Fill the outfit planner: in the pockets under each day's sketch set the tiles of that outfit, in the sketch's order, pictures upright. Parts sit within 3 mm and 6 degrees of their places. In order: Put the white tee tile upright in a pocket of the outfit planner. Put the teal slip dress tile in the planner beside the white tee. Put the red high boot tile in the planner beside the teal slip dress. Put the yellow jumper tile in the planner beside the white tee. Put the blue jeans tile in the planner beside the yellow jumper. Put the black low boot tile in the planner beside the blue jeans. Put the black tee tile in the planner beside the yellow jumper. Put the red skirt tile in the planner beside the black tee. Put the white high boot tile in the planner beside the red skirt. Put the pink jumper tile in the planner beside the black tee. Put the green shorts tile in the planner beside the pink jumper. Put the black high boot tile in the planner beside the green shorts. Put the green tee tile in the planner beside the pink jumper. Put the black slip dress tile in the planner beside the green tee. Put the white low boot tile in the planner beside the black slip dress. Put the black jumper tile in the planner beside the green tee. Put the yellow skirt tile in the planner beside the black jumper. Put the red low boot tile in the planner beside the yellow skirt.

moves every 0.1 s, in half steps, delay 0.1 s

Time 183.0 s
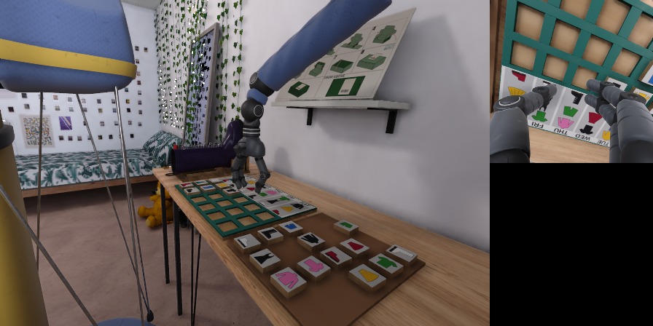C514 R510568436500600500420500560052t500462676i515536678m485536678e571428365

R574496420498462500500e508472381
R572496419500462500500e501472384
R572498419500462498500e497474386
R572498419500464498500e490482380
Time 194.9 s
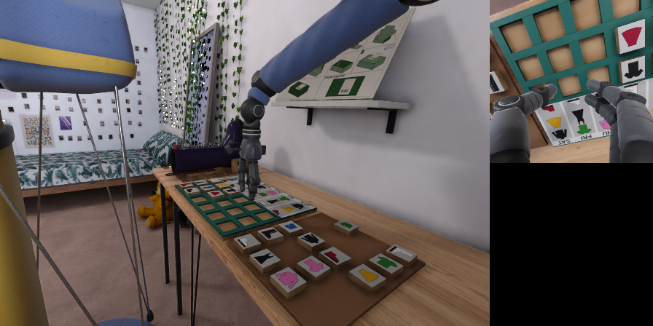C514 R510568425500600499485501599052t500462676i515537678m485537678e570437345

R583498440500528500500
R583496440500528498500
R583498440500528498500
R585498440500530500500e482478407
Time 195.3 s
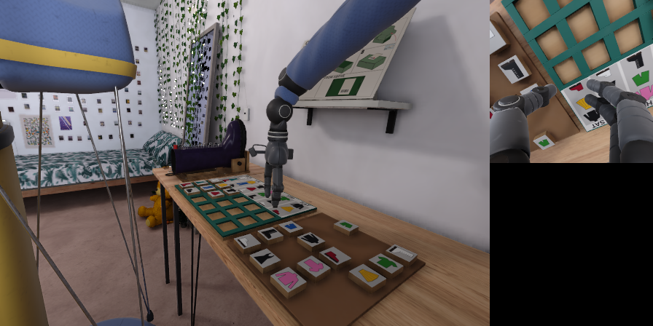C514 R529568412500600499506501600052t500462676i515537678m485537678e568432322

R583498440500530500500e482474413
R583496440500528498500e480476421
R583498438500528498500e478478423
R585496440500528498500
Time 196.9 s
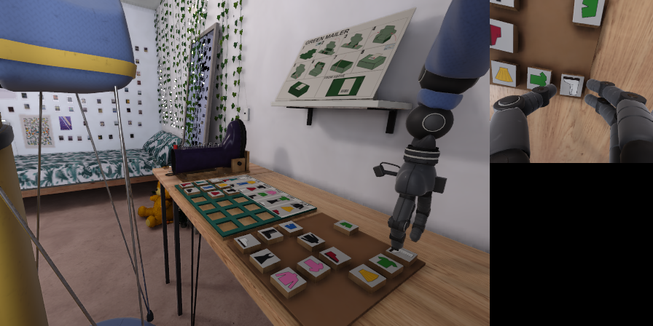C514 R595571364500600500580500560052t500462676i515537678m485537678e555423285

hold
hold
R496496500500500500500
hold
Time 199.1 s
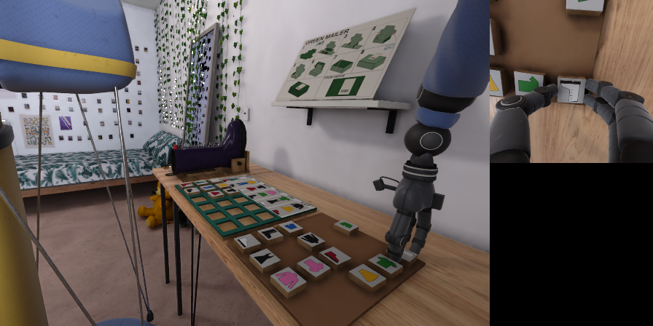C514 R595579365500600500582500558045t500466676i515533678m485533678e556425288

R488460507500498500500
R469448515500494500500t500521494
R443450531500486500500i500483496
R418466546500478500500
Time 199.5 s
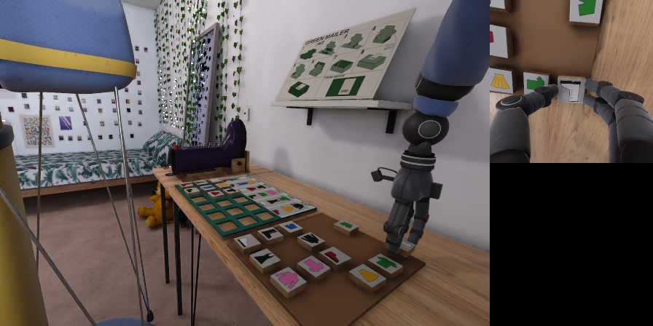C514 R590571367501600500580500561044t500466676i515533678m485532678e554422285

R406484552498472500500e511500520
R400494555498470502500e515504529
R401498557500472502500e516510533
R400498555500472502500
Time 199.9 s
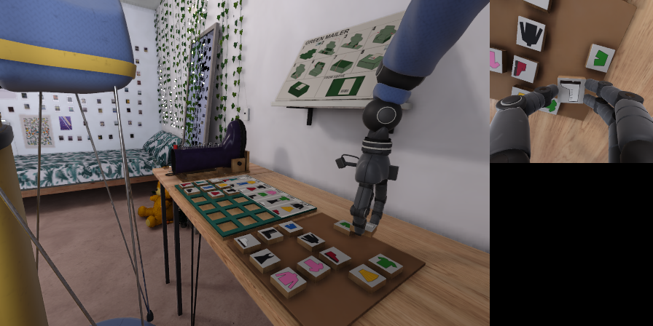C514 R571568379500600500565500576044t500466676i515533678m485532678e557423290

R400498553500472500500
R400498553500472500500
R400498555500470502500e521518555
R402496555500470502500e521518563
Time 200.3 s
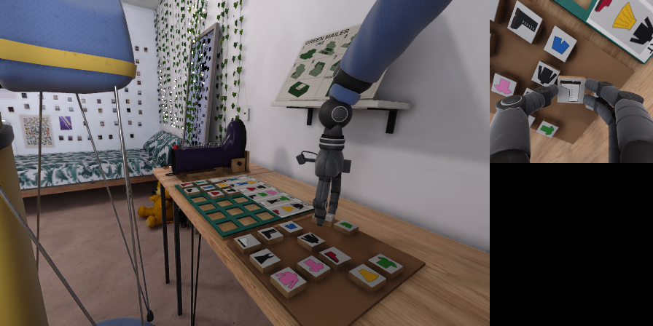C514 R549568390501600500548500588044t500466676i515533678m485532678e561427300

R400496555500472500500e521520567
R400498555500472500500e522522575
R400498555500472502500
R400496555500472502500
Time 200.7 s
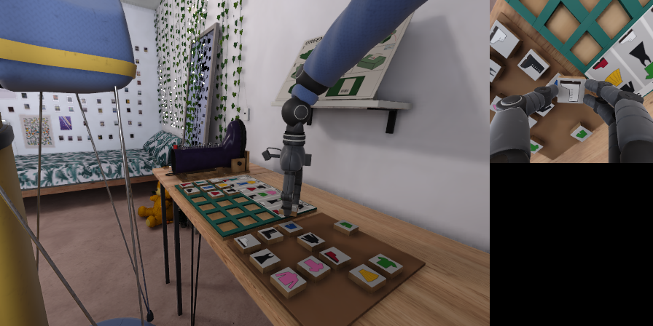C514 R528568403501600500527500596044t500466676i515533678m485532678e566432318

R402496555500470500500
R400498553498470500500e513530606
R398498555500472502500e505530612
R403498557500472500500e501532612
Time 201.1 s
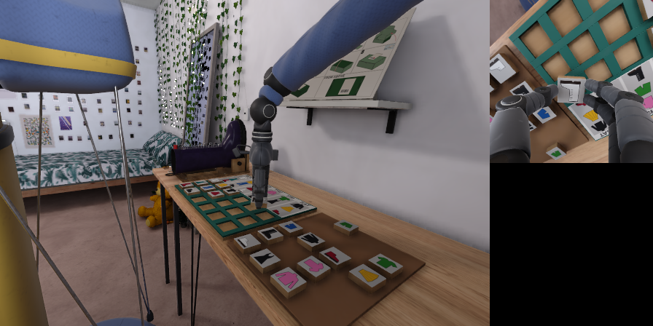C514 R507568415500600500505500600044t500466676i515532678m485532678e569439342

R400498553500472500500e494534618
R400498553500472500500e488532623
R400498553500472502500e480532623
R400498555500470502500
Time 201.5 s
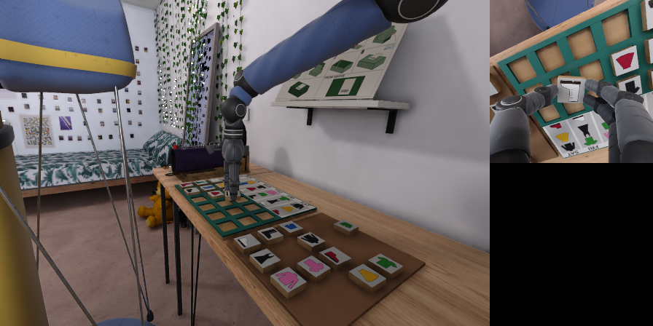C514 R486568427500600500484500599044t500466676i515532678m485532678e567447371

R404498553500470500500
R408500550500472500500
R422508542500472500500e459514606
R439518533500472500500e466490596
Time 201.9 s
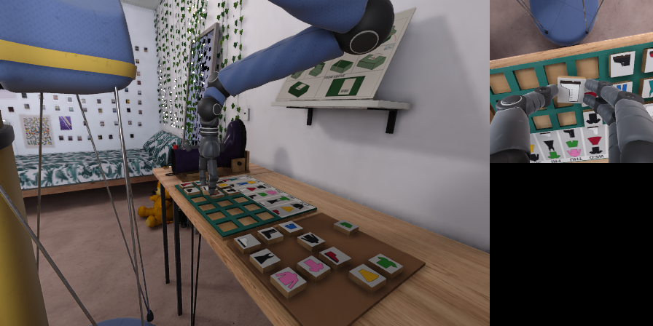C514 R466568438500600500462500593044t500466676i515533678m485532678e558453398

R463522522500476500500e477488563
R482522507500482500500
R496516500500490502500
R500506498500496502500
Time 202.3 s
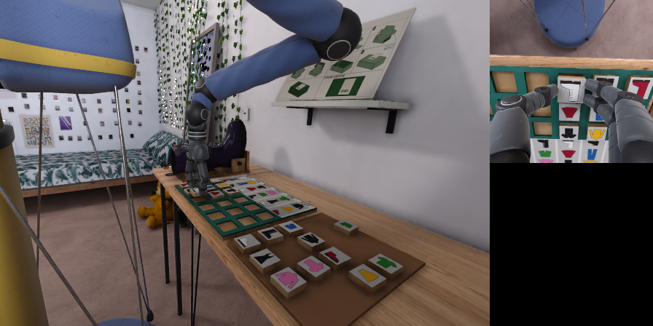C514 R460574442500600499448501585044t500466676i515533678m485532678e555453406

hold
hold
R496502500
R498506498502500498500
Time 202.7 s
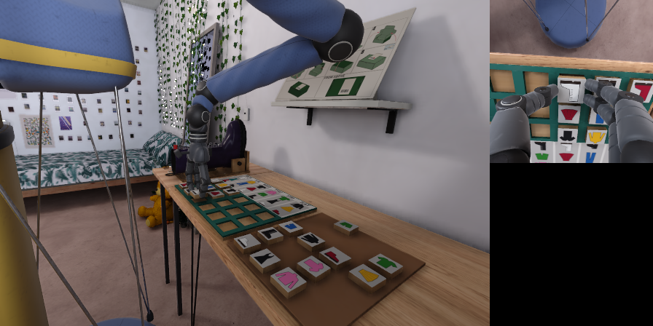C514 R460574442499600499447500585044t500466676i515533678m485532678e555453406

R498506498
R498506500
R498508500
R498508500
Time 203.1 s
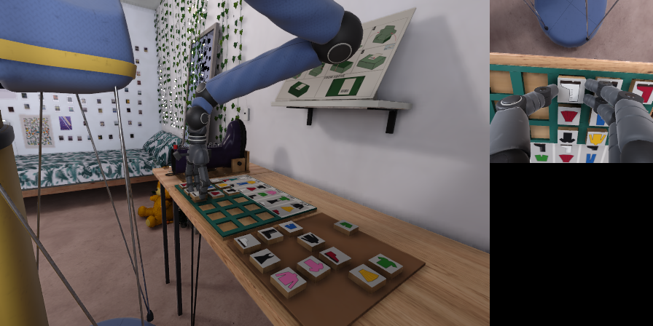C514 R460576442500600500447500585044t500466676i515533678m485532678e555455405

R498504500
R498502500
hold
hold
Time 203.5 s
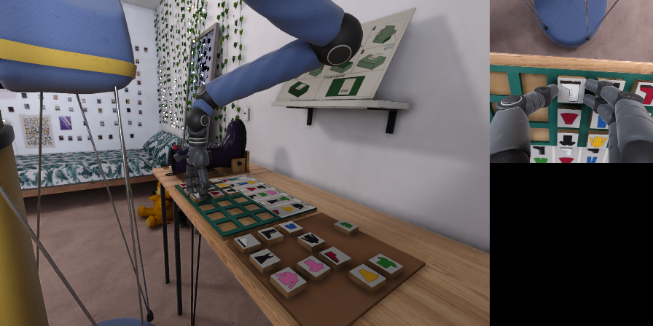C514 R460578442500600500447500585044t500466676i515533678m485532678e555455405

hold
Rt500511497i500491498m500491498
Rt500501500i500499500m500499500
Rt500499500i500501500m500501500
Rt500498500i500503500m500503500
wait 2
R498492500i500501500m500501500
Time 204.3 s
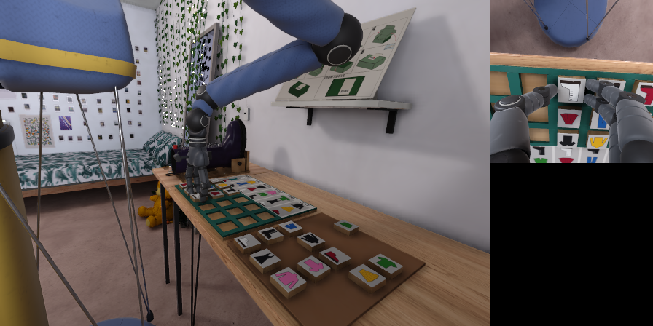C514 R460578442500600500447500585050t500463676i515536678m485535678e555455405

R498480500
R504466490t500499500
R517456469
R531462444e537462438
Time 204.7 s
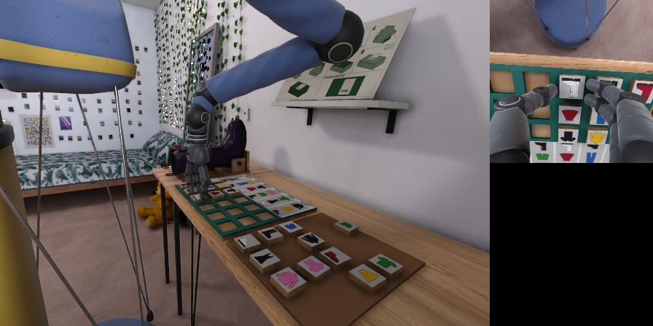C514 R461572440500600500447500585051t500463676i515536678m485536678e557451402

R546476422
R554488411
R556496407498500500500
R556498407e531478354
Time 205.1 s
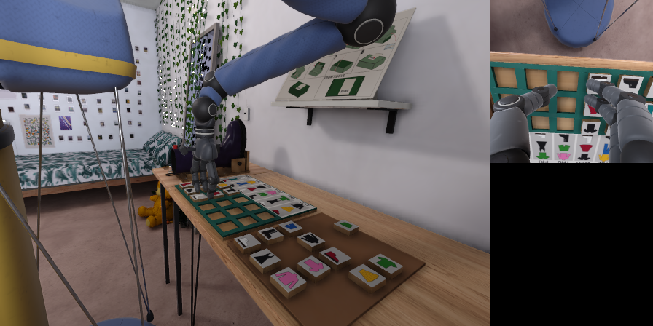C514 R472568423500600501447500585052t500462676i515536678m485536678e566446378

R554498409e525474347
R554498411e516470339
R554498411e506468334
R552498413500498500500e494468332
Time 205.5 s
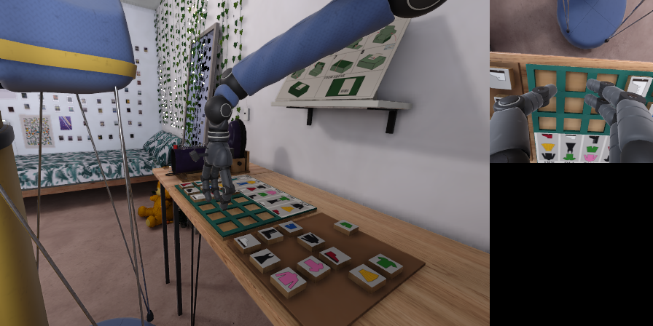C514 R484568403500600500447500585052t500462676i515536678m485536678e569440345

R552498415e484464335
R552498415
R550498416
R550498418
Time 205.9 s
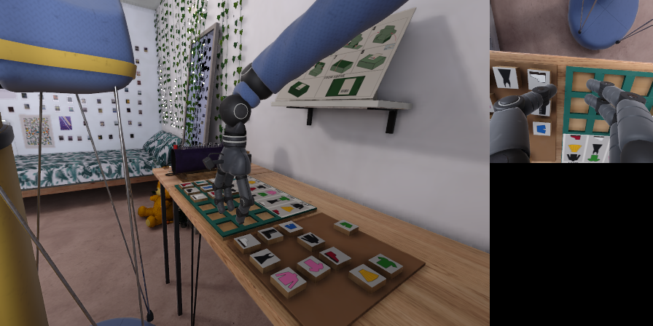C514 R496568384500600500446500584052t500462676i515536678m485536678e564432310

R552498415
R552498413e437456359
R554498409e432452367
R556498411e424456371
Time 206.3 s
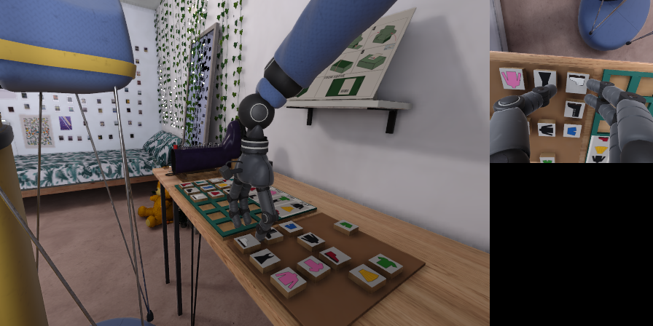C514 R507568365499600500446500584052t500462676i515536678m485536678e552423280

R550500416e418470382
R546500422e425474403
R539506434498500498500
R532512452
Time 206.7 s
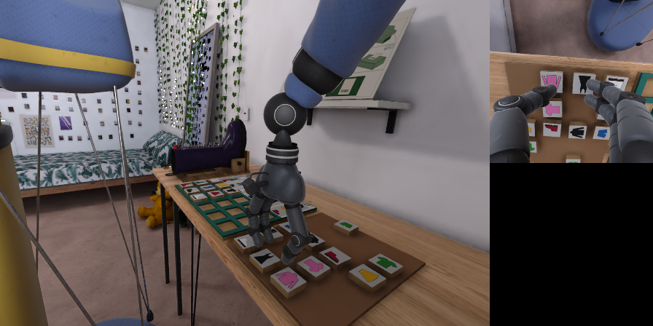C514 R518569347499600500446500584052t500462676i515536678m485536678e537417259

R517516473
R506518490
R498512498
hold
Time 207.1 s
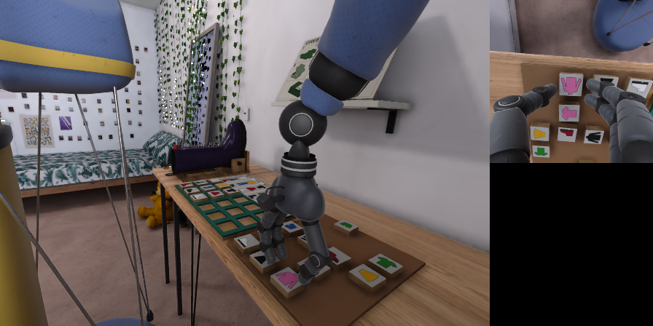C514 R522573341500600499446500584052t500462676i515536678m485536678e536417258

hold
R498504498500498500500
R498512498
R498518500
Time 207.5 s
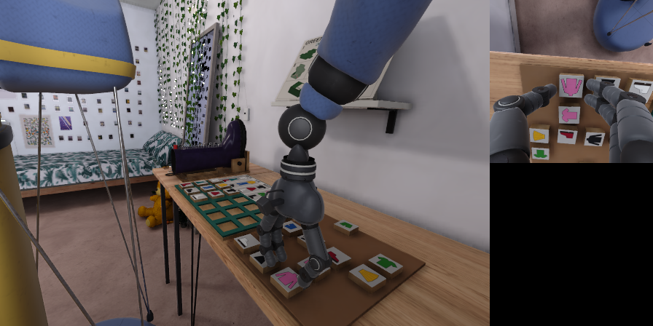C514 R522574341500600499445500584052t500462676i515536678m485536678e536418259

R498520502502500498500
R498516500
R498510500
hold
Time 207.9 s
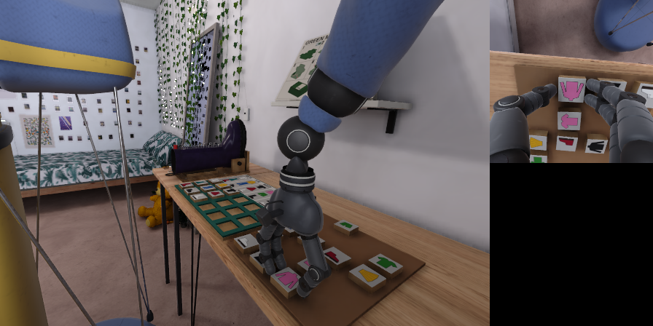C514 R522579341500600500445500584052t500462676i515536678m485536678e538419260

Ri500501500
Rm500502500
Ri500502500
hold
Rt500504500i500497500m500496500
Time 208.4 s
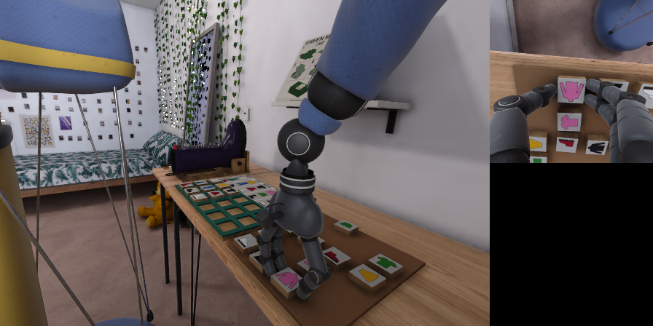C514 R522579341500600500445500584052t500462676i515536678m485536678e538419260

Ri500496500
Rt500504500i500495500m500495500
Ri500498500m500498500
Rt500511497i500492498m500492498
Rt500519494i500486496m500486496
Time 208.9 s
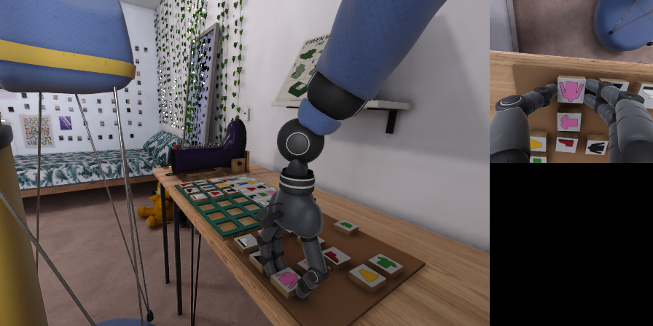C514 R522579341500600500445500584047t500464677i515534678m485534678e538419260

R498496500t500521493i500484495m500484495
R498484500t500521494i500483496m500483496
R496470504
R491456520i500484496m500483496
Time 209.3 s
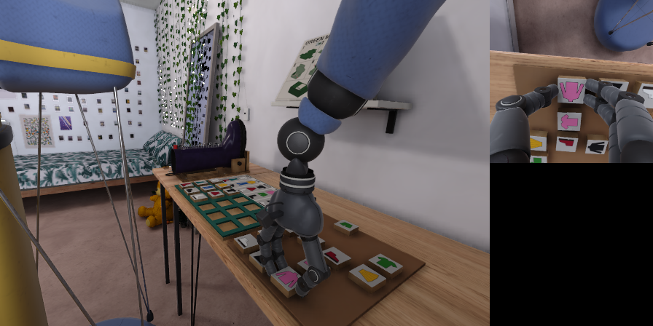C514 R522577341500600500445500584044t500466676i515533678m485533678e536418259

R486448545
R482460575
R475478597
R473490607
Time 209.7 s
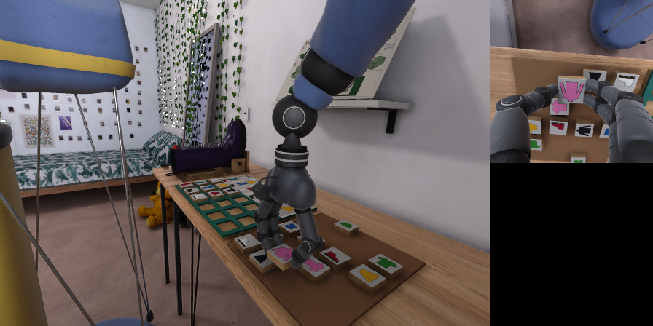C514 R519568353501600500445500584044t500466676i515533678m485533678e544421269

R471494609
R471496607e566532625
R471498605e560528625
R473496605500500502500e550524628
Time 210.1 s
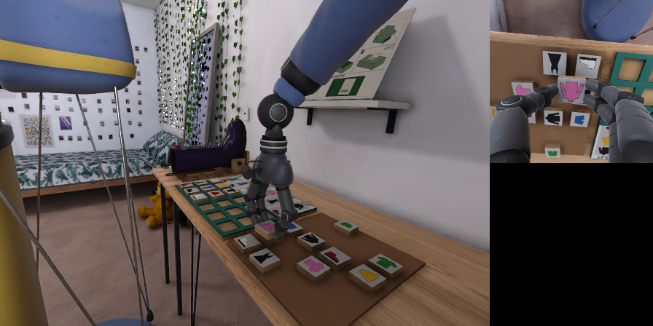C514 R514568377501600500445500584044t500466676i515533678m485533678e560429297

R471496607
R471496607
R471498607
R473498607500502500500e520518625
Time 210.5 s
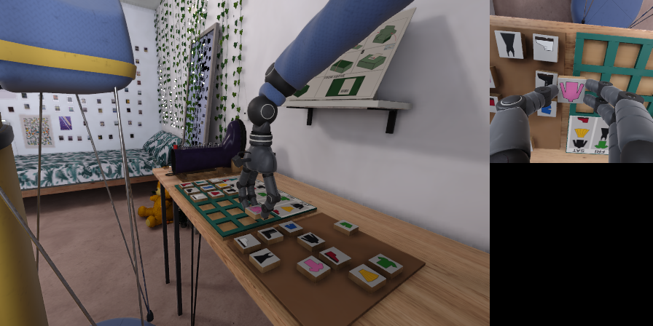C514 R508568400500600500445500584044t500466676i515533678m485533678e568435327

R471496605e512514628
R471496607e506514622
R471498605e499516612
R473500599e495514604
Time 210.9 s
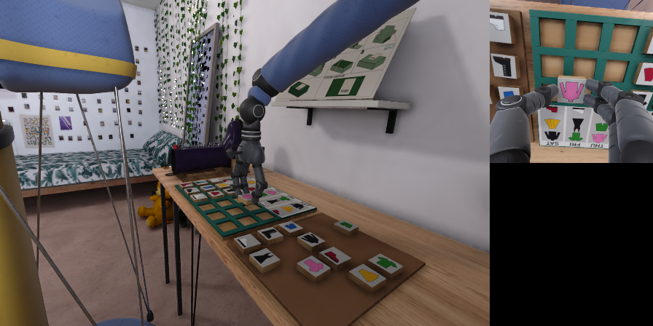C514 R503568424500600500446500584044t500466676i515533678m485533678e570438356

R476504589e490512593
R479512573
R484520551
R491522524
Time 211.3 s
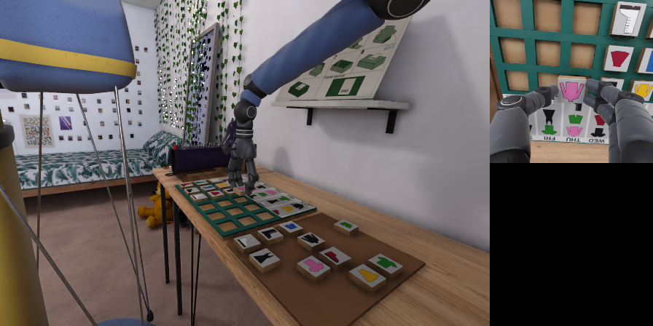C514 R499570442500600499446500584044t500466676i515533678m485533678e568442373

R498518506
R498510500
hold
hold
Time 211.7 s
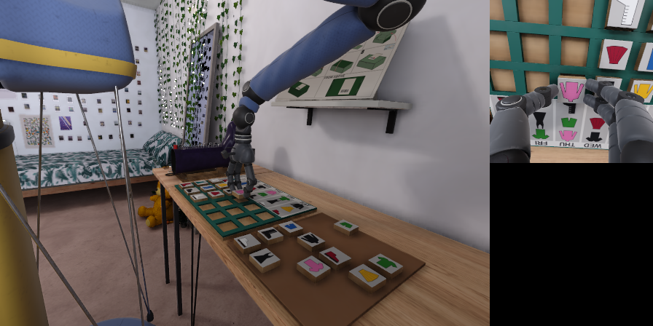C514 R499574444500600500446500584044t500466676i515533678m485533678e567444374

hold
R498502500500502498500
R498506500
R496508500500502500500
R496506500
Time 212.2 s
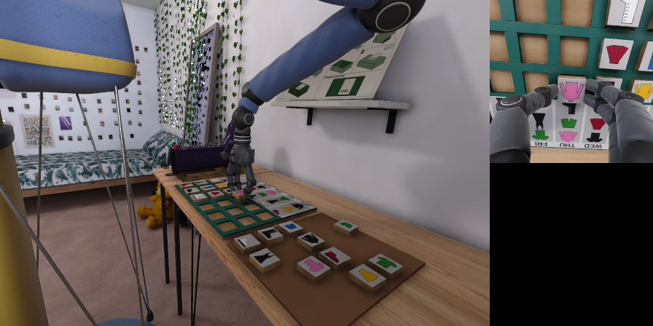C514 R498575444500600500447500585044t500466676i515533678m485533678e567445374

R498506500
R498506502
R498506500
R498502500
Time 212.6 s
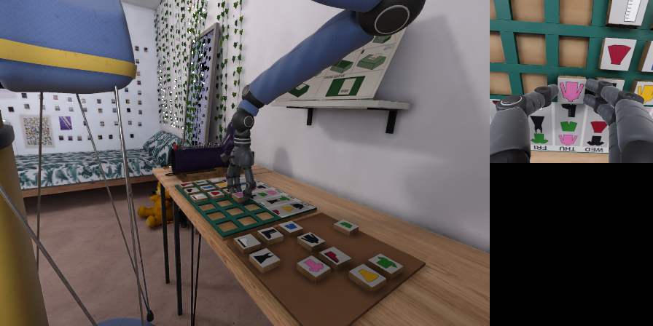C514 R498577444500600500447500585044t500466676i515533678m485533678e566446374

R498500500
R498498500
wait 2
Rt500516496i500488497m500487497
Rt500505499i500496499m500496499
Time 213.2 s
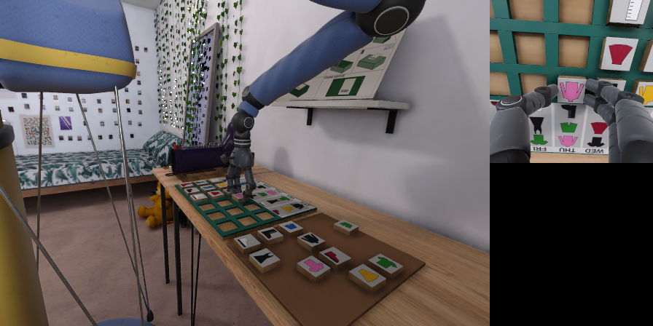C514 R498578444500600500447500585045t500466676i515533678m485533678e566446374

Rt500499500i500501500m500501500
Rt500498500i500502500m500502500
Ri500502500m500502500
hold
R498496500
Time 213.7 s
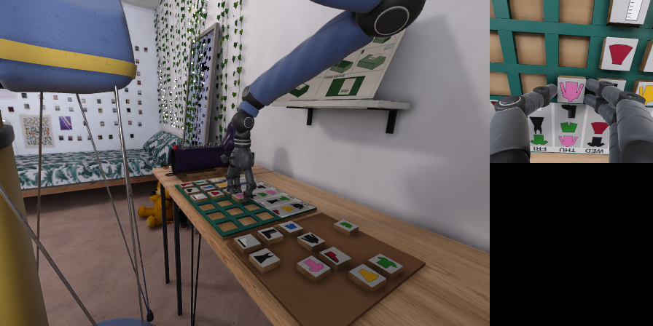C514 R498578444500600500447500585049t500463676i515535678m485535678e566446374

R498486500
R500474498m500501500
R516460489t500499500i500501500
R533454476m500501500e516458455
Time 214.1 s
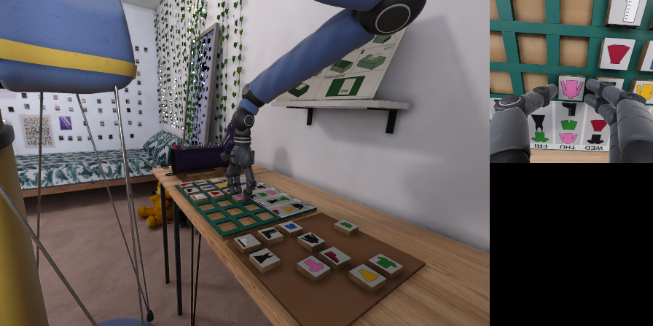C514 R499574443500600500447500585050t500463676i515536678m485536678e568443372

R556464461500498498500e520456425
R578478450502498498500e515464401
R585490442502498498500e511470387
R587494442e505472392
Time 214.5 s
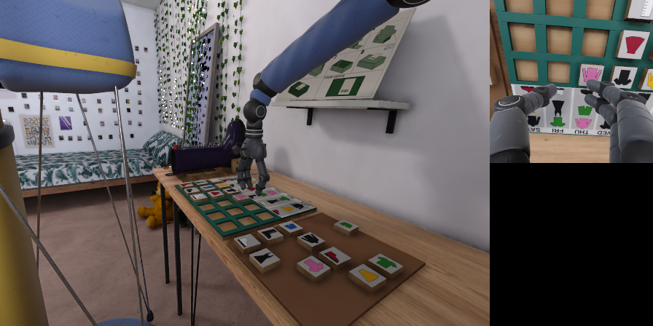C514 R513568434501600501446500584051t500463676i515536678m485536678e571434353

R587498444500498498500e499476400
R587498444500498496500e495480402
R587496444502498496500e491478402
R585496444e490476406
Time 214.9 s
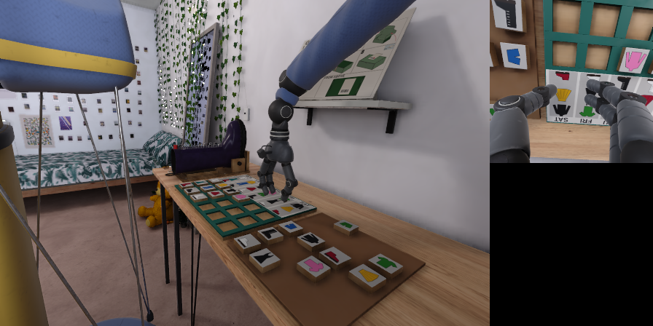C514 R533568422502600502445500584051t500463676i515536678m485536678e570429332

R587498444502498498500e486478417
R587498444502498496500
R585498444
R585498444500498496500
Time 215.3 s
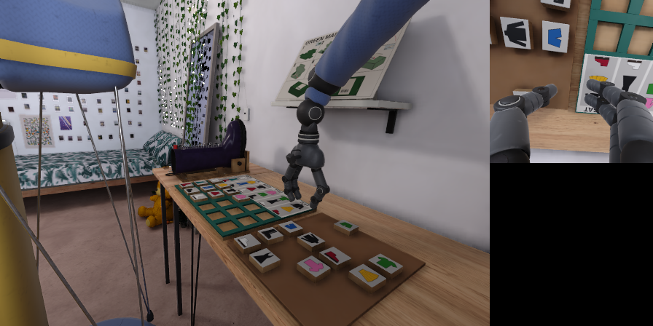C514 R552568409504600503444500583051t500463676i515536678m485536678e567425314

R582498446
R572502453502498498500e486486455
R556508463502498496500e488494465
R541512474502498496500e491504478
